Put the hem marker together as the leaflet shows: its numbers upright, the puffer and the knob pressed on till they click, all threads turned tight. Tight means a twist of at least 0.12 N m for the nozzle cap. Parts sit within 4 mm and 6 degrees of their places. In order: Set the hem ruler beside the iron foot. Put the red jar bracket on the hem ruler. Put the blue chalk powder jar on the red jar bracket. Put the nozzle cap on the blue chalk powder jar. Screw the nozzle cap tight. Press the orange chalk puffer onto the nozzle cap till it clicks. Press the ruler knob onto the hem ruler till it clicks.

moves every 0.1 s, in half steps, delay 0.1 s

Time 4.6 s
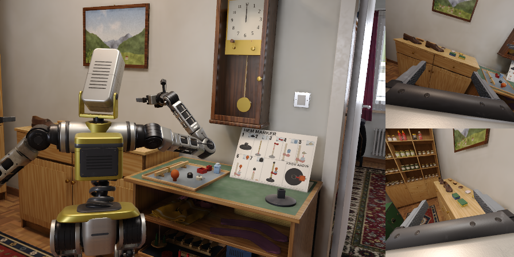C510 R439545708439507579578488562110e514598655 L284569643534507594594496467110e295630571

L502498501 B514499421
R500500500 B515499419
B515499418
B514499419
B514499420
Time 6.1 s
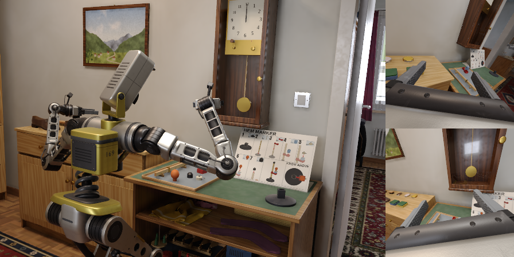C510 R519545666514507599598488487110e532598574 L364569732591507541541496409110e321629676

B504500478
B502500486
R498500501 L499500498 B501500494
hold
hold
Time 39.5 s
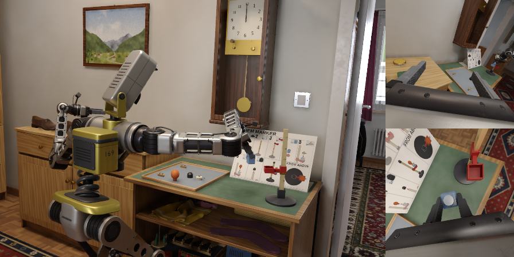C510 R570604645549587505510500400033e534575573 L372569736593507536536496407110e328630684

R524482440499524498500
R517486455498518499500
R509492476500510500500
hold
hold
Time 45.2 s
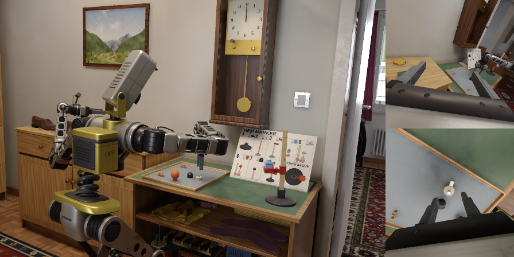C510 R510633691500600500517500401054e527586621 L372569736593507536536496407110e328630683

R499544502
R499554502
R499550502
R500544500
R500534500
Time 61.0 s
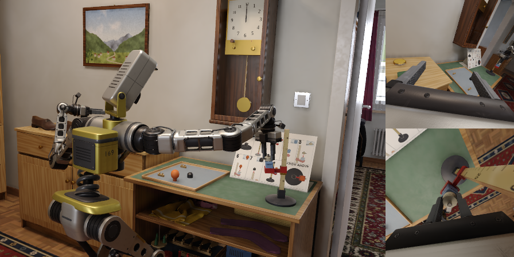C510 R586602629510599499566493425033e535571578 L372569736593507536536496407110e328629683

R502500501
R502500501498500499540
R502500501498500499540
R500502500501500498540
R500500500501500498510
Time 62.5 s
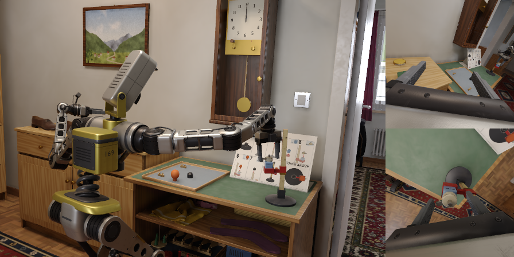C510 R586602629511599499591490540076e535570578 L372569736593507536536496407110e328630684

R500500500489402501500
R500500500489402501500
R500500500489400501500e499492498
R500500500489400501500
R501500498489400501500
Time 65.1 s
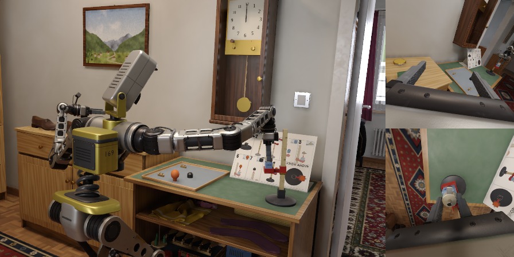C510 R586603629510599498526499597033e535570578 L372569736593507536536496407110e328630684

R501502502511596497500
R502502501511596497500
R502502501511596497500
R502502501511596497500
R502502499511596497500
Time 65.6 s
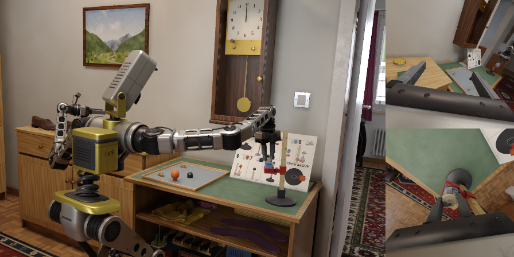C510 R585603629510599498592491539033e535570578 L372569736593507536536496407110e328630684

R502502499511596497500
R504502501511596497500
R504502501509596496500
R502502499509596496500
R502502499507574498500e497496495
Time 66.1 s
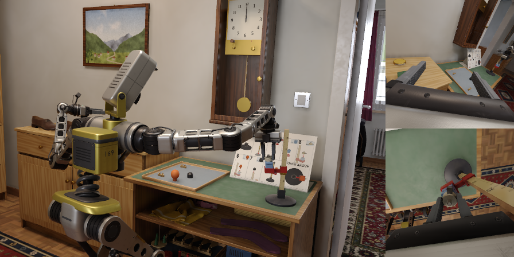C510 R586602629510599499586491450033e535570578 L372569736593507536536496407110e328630684

R502502499502536499500
hold
hold
R502502499499500498540
R502502499499500498540
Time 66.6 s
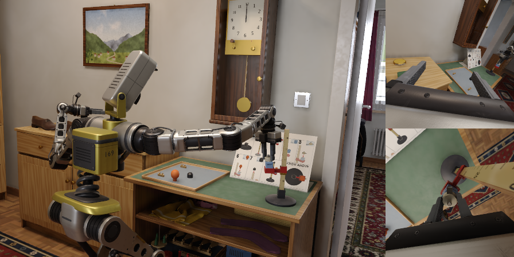C510 R586602629510600499565493424033e535570578 L372569736593507536536496407110e327630684

R500500500501500498529
hold
R500500500500492500500
R500500500496458501500
R500500500491420502500
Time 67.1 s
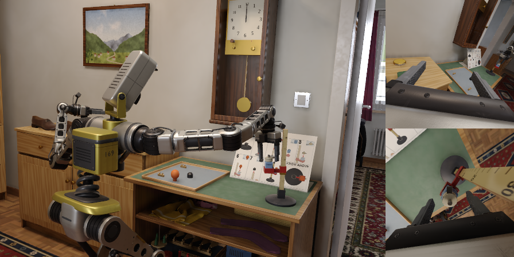C510 R586603629511599499566492426077e535570577 L372569736593507536536496407110e327630684

R500500500489404501500
R500500500489402501500
R500500500489400501500
R500500500489400501500
R500500500489400501500
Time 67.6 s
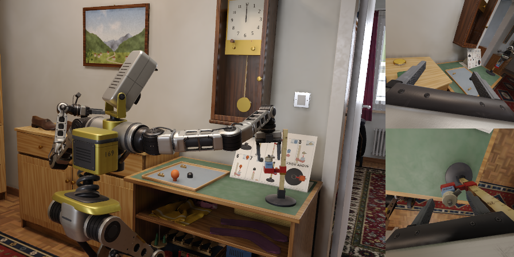C510 R586603629511599499599489502077e535570578 L372569736593507536536496407110e327630684

R500500500489400501500
R500500500489400501500
R500500500489400501500
R500500500489400501500
R500500500489400501500e499492498
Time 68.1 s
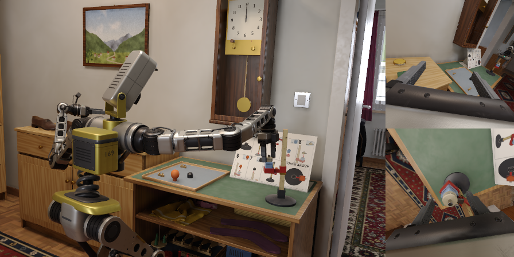C510 R586603629511599499555495583077e535570578 L372569736593507536536496407110e327630684

R500500500489400501500
R500500500489402501500
R500502500489402501500
R500500500490408499500
R500500500494442500500
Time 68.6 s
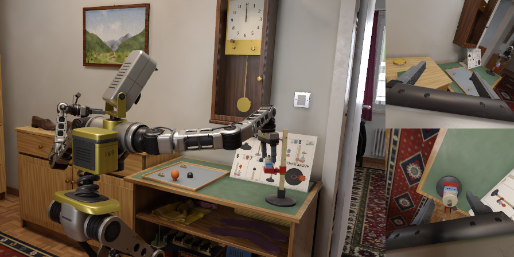C510 R586603629511599499465505594077e535569577 L372569736593507536536496407110e328630684

R500500500498480501500
hold
hold
R500500500500500500460
R500500500500500500460
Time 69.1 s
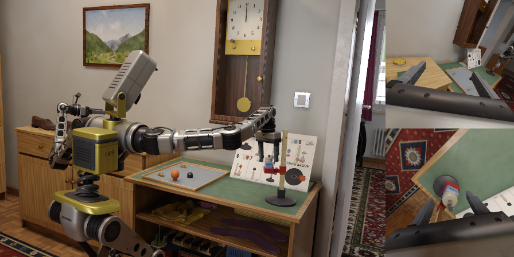C510 R586603629511599499442507581077e535569577 L372569736593507536536496407110e328630684

R500500500500500500460
R500500500500500500464
hold
hold
R500500500501508498500
R500502500502520499500
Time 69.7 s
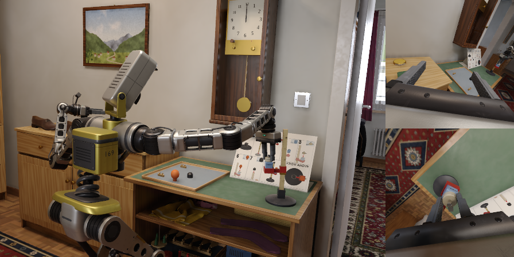C510 R586603629511599499442507581033e535569577 L372569736593507536536496407110e327630684

R500502500504544499500
R500502500508572500500
R500502500511590499500
R500502500511594499500
R500502500511596499500
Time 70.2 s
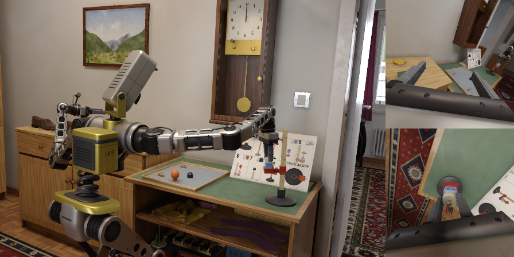C510 R586603629511599499490503599033e535570577 L372569736593507536536496407110e327630684

R502502501511596499500
R502500501511596497500e497496495
R502500501511596497500
R502500501511596497500
R502502501511596499500
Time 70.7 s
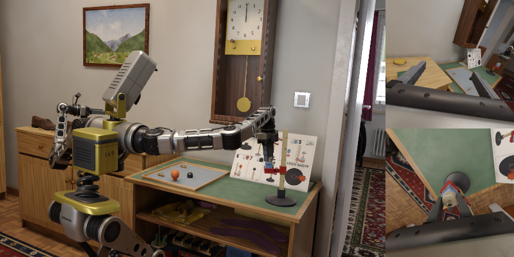C510 R586603629511599498572493569033e535569578 L372569736593507536536496407110e327630684

R500502500511594497500
R502502501511594497500
R502502499511596497500
R502502499511596499500
R502502499511596499500
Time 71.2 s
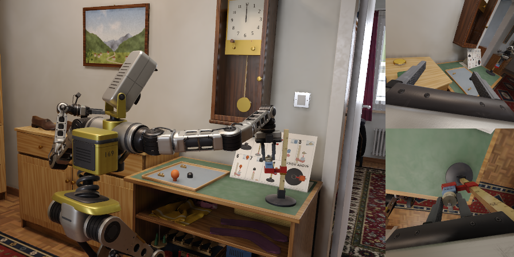C510 R586603629510599499598490485033e535570578 L372569736593507536536496407110e327630684

R502502501509596496500
R502502501507574498500
R502502499502536499500
hold
R500502500
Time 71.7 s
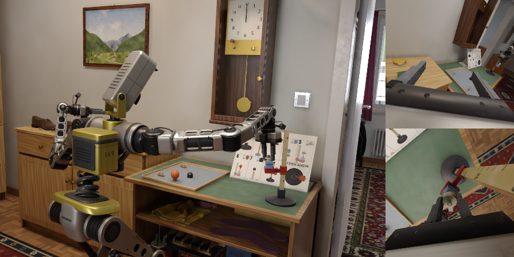C510 R586603629510599499565493424033e535571578 L372569736593507536536496407110e327630684

hold
hold
hold
R502502499501500498540
R502502501501500498540
R502502501500500500540
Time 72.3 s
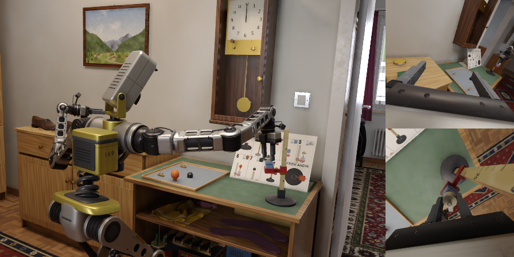C510 R586603629511599499565492424033e535571578 L372569736593507536536496407110e327630684

R502502501500500500540
R502500501501500498540
R500500500499500498540
R500500500500500500510
R500500500500500500500
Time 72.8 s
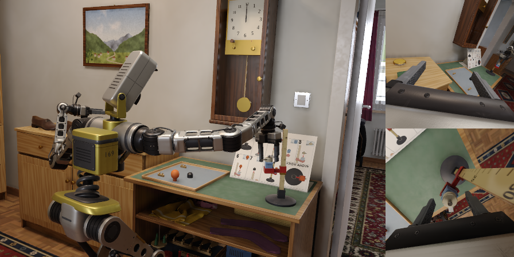C510 R586603629511599499565492424075e535571578 L372569736593507536536496407110e327630684

R500500500498478499500e499492496
R500500500494438500500
R500500500489410501500
R500502500489402501500
R500500500489402501500
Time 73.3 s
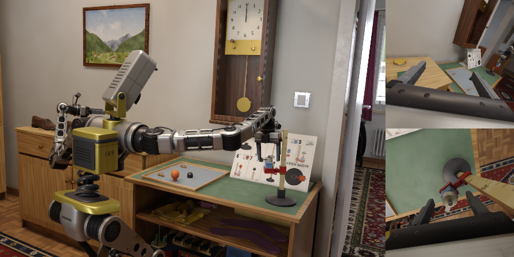C510 R586603629511599499589490456076e535570577 L372569736593507536536496407110e328630684

R501498498489400501500
R500498500489400501500
R500500500489402501500
R500500500489402501500
R500500500489400501500
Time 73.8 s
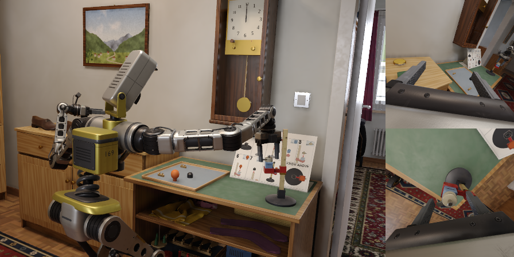C510 R586603629511599499588491547076e535570577 L372569736593507536536496407110e328630684

R500500500489400501500
R500500500489400501500
R500500500489400501500
R500500500487402501500e497492497
R500500500492424500500
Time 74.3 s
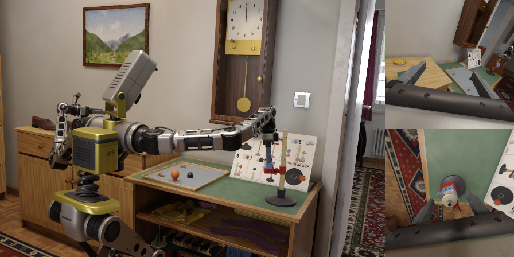C510 R586603629511599499512499599076e535570577 L372569736593507536536496407110e328630684

R500500500496464501500
hold
R499500502500500500500
hold
R500500500500500500460
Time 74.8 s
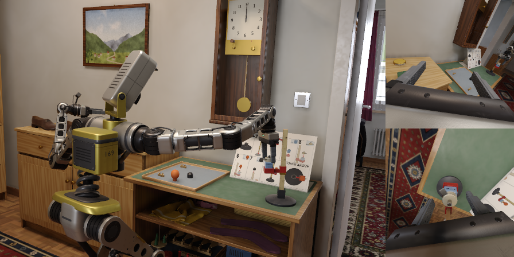C510 R586603629511599499477504597076e535569577 L372569736593507536536496407110e327630684

R501500498500500500460
R500500500500500500460
R500500500500500500460
R500500500500500500464
hold
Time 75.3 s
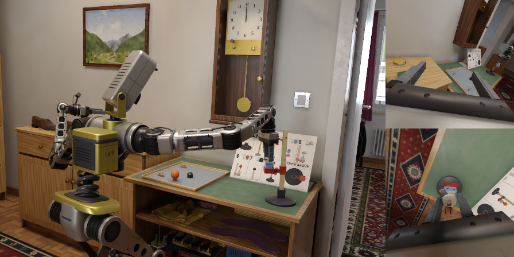C510 R586603629511599499477504597033e535569577 L372569736593507536536496407110e327630684

hold
hold
R500500500500508500500
R500502500502520499500
R500502500504542499500
R500500500508568500500
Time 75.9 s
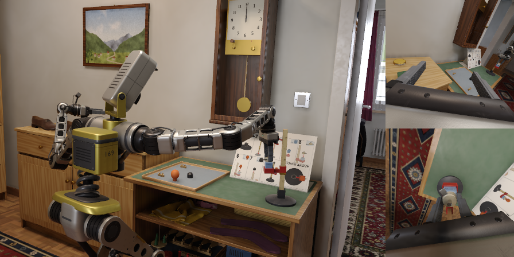C510 R586603629511599499488502599033e535569577 L372569736593507536536496407110e327630684

R500500500510584501500
R500500500511590499500
R500500500507570498500
R501500498502534499500
hold
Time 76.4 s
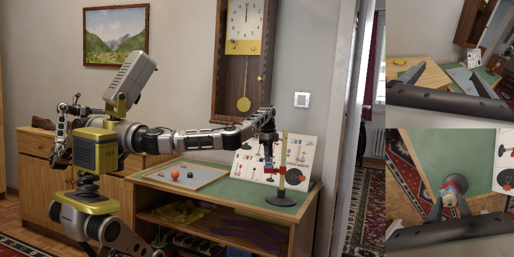C510 R586603629511599499552495585033e535570577 L372569736593507536536496407110e327630684

hold
R501502496500504500540
R501502496500504500540
R501500498500502500531
hold
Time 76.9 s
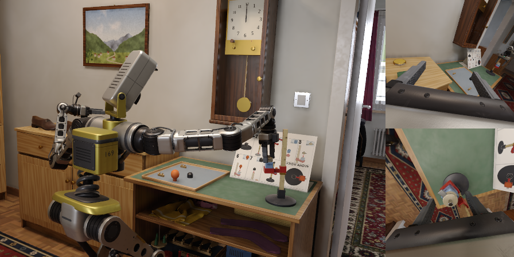C510 R586603629511599499554495584074e535570577 L372569736593507536536496407110e327630684

hold
R500500500
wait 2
R489474501
R471452506500504500500
R442462521505512504500
R419490535508520507500
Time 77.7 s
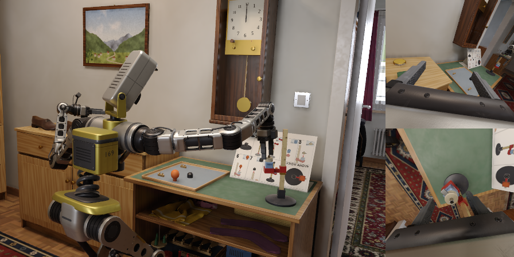C510 R583598629511599499556494583076e534568577 L372569736593507536536496407110e327630684

R409512540510526507500
R404524543512528508500
R404530545514530508500e497508480
R406530546512530508500
R406530546512528508500
